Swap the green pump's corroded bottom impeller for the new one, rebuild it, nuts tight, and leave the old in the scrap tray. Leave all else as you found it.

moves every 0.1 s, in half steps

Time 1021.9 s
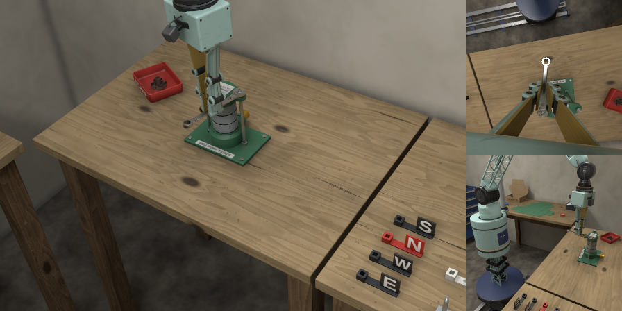C542 R475705520502600497439504579013e421542452

R491500511502516502500
R490500514502520502500
R490500514502520502500
R488500516504520501500
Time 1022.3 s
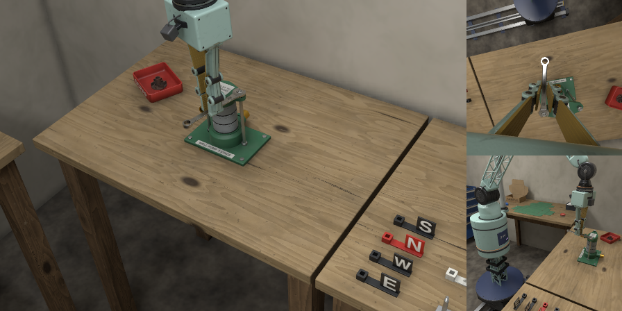C542 R475705520503600496443505582015e421542453

R486500518505520503500
R485500520505522503500
R483500523505522503500
R483500523505522503500
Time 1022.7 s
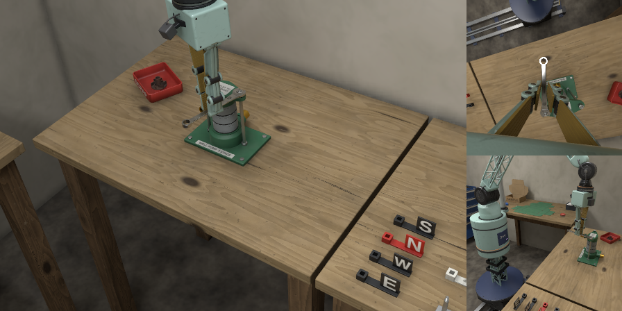C542 R475705521503600495449506586016e420543453

R483500523506520503500
R483500525506520503500
R483500525506520503500
R483500525506520503500
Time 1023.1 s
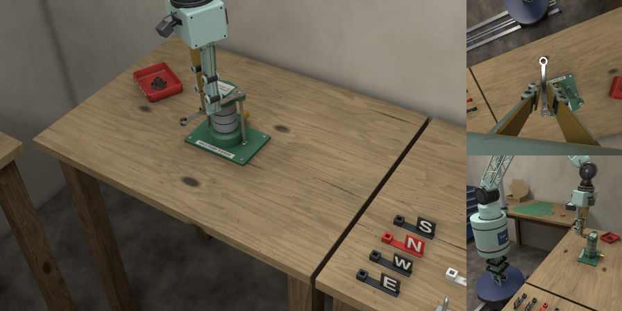C542 R474705522503600494455506589017e420543454

R483500527507520505500
R482500529507520505500
R498500502500500500500
hold
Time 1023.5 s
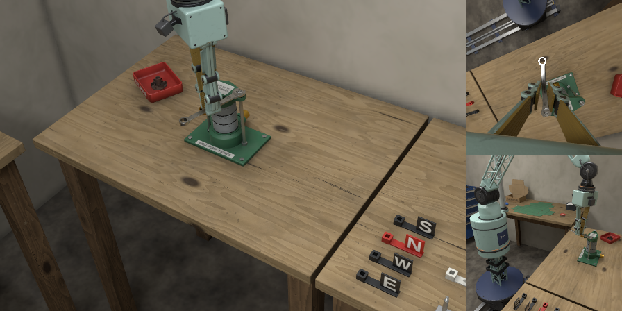C542 R474705522504600493455508589017e420543455

R497500505
hold
hold
hold
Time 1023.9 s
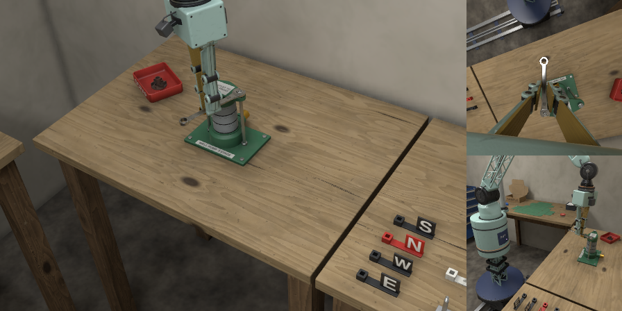C542 R474705522504600494452507588016e420543455

hold
R497500505502504502500
R498500502502496502500
R500500500504492501500
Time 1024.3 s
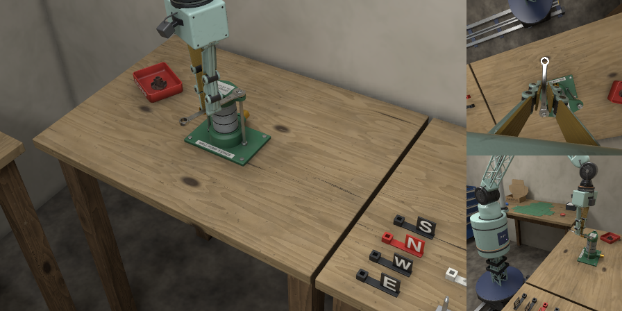C542 R474705522503600495448506585014e420543454

R502500498504490501500
R503498495504490501500
R503498495502492502500
R501498496500496500500
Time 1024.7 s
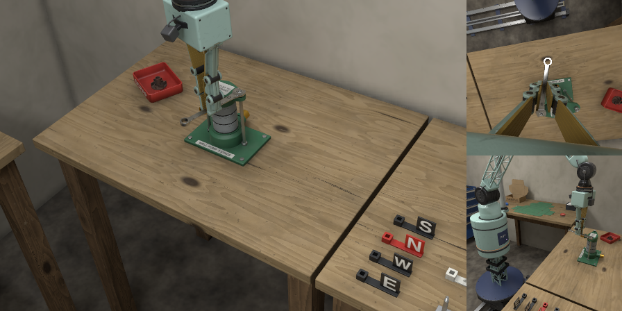C542 R474705521502600498439503579012e421542452

hold
hold
R502500500
R502500498
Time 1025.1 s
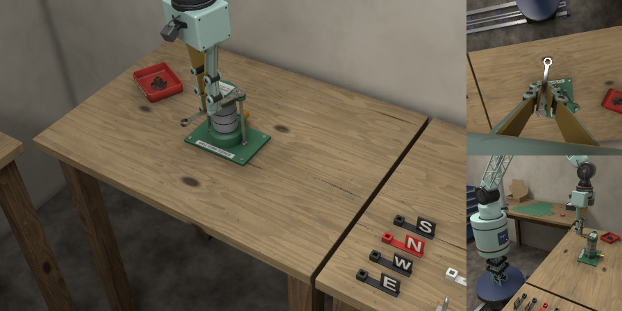C542 R474705521502600497438504579012e420542452

R499500494
R497500490
R494500489
R494500489
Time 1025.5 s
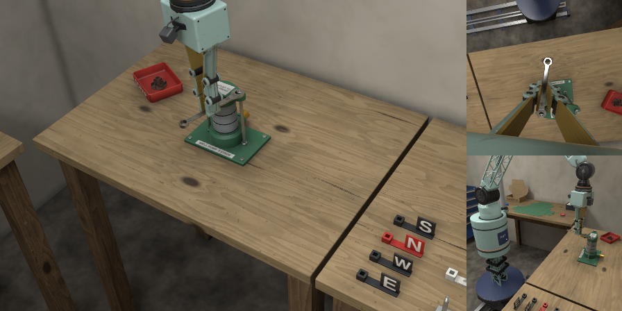C542 R473705520502600498438503578012e420541451

R494500489
R494500489
R494500489
R495500491
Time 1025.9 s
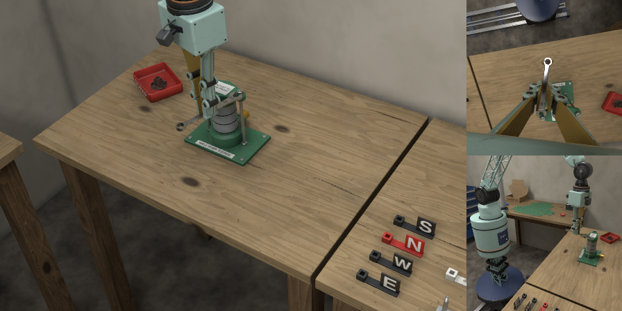C542 R472705517502600498439503579011e419540450

hold
hold
hold
hold
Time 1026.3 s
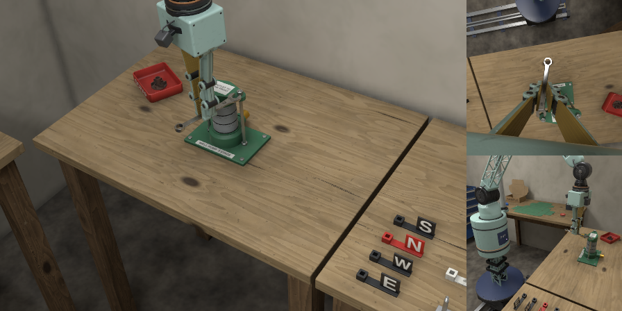C542 R472705517502600497439503579011e419540450

hold
R502500498
hold
hold
hold
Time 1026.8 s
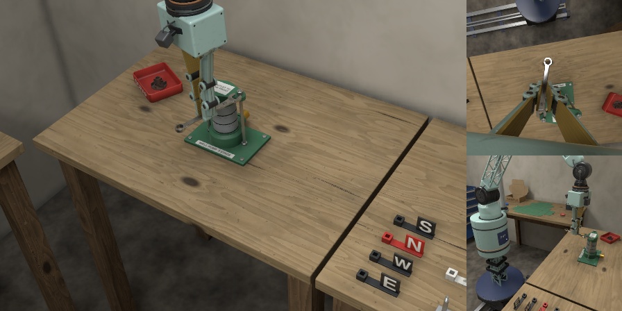C542 R472705516502600498439503579011e419540449

R500488500
R500478500
R506470499
R516472500
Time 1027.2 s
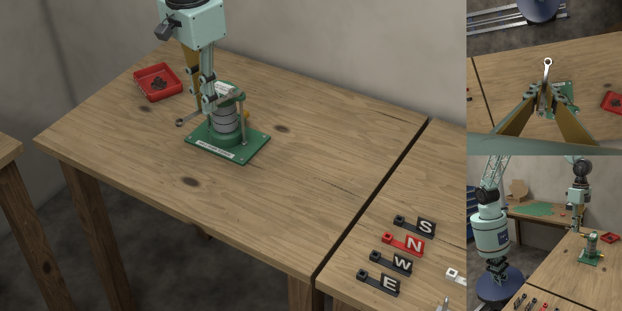C542 R473701516502600498439503579011e418538448

R538488495
R559510492500498500500
R577534489
R583544488
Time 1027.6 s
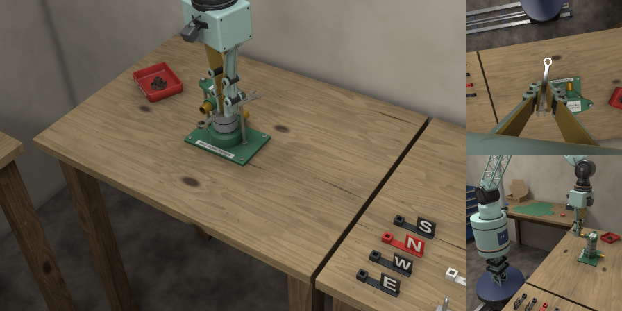C542 R484703514501600497438503578011e425541448

R583554488
R579560489
R575566490501498496500
R571572490
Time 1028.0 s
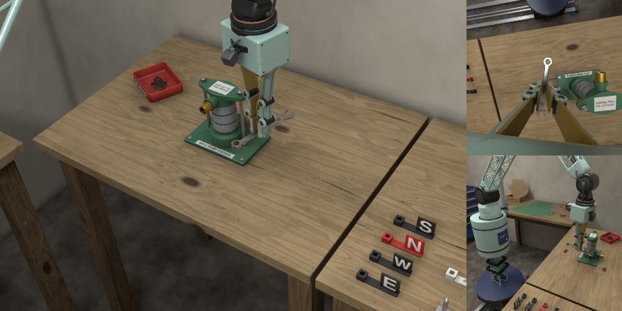C542 R503717511500600497437502578011e439552451

R565576491
R557580492
R546582494501498496500
R534580495
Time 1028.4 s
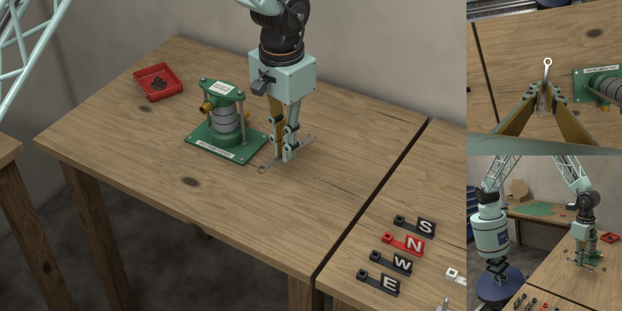C542 R514735509500600497436503577011e452564455

R520566497
R510548499
R502532500
R500522500
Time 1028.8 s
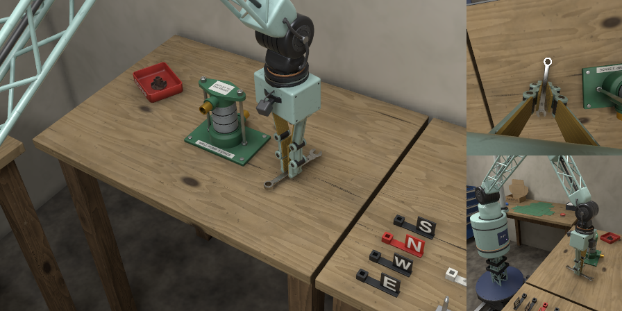C542 R517745509502600498437503577011e457571458

R498510500
R498502500500500500518
hold
hold
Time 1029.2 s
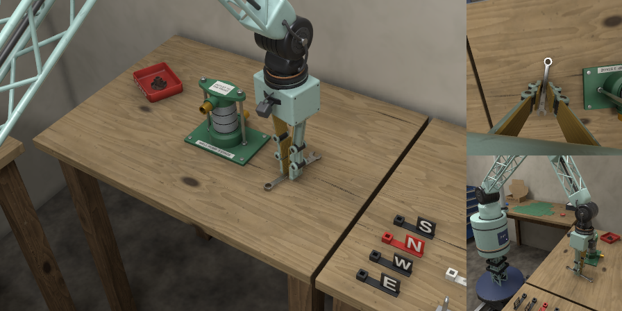C542 R516745509502600498437503577017e457572459

R500502500
hold
hold
R500492500
R500476500500500500505
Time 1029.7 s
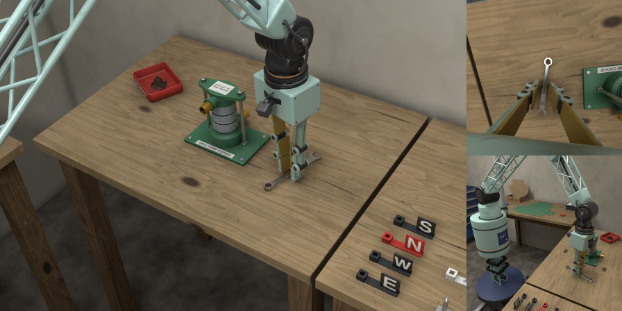C542 R516744509502600498437503577030e457571458

R498448498
R497424496502500500519
R492408489
R490400483500500502516
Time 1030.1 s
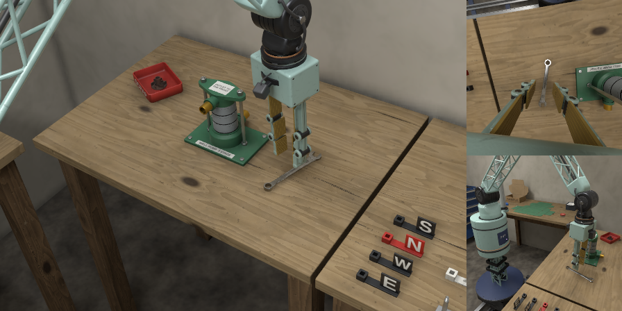C542 R516732509503600499436503577049e451562453

R485396482
R485396478498500502518
R482398474
R480402472498500502508
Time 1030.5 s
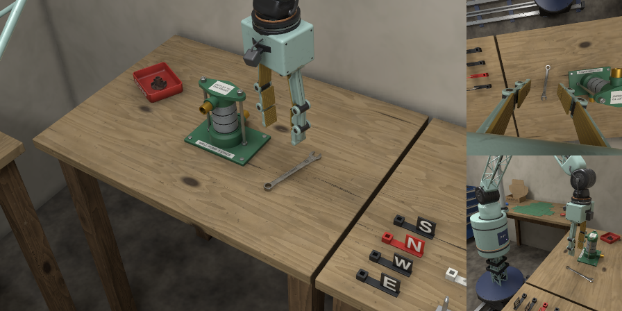C542 R512707503503600499436502577076e442548443

R480412472
R480424472
R485450480499500504500
R492474487
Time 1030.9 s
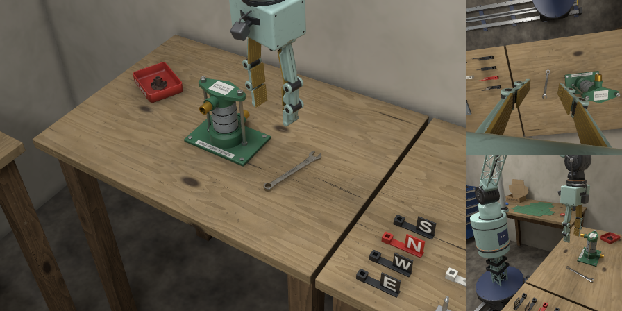C542 R508691498502600500436502577079e433539434

R499492494
hold
hold
R500502500
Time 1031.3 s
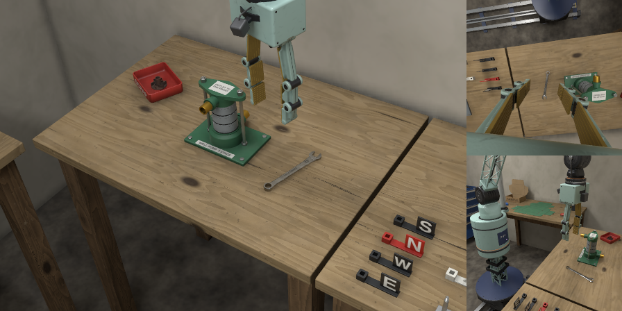C542 R508690497501600499436501577079e433538434

hold
hold
hold
hold
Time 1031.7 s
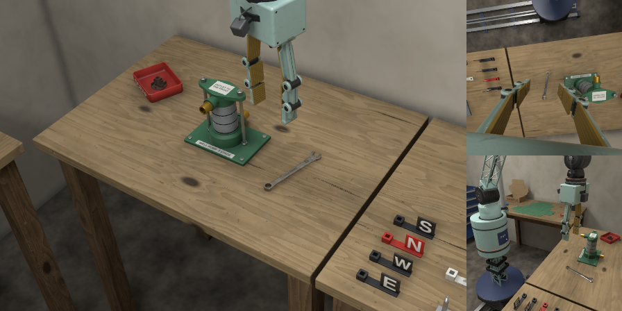C542 R508690497501600499436501577079e433538434

hold
hold
hold
hold
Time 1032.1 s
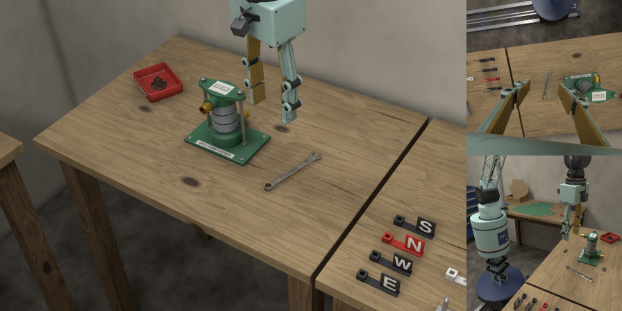C542 R508690497501600499436501577079e433538434

done
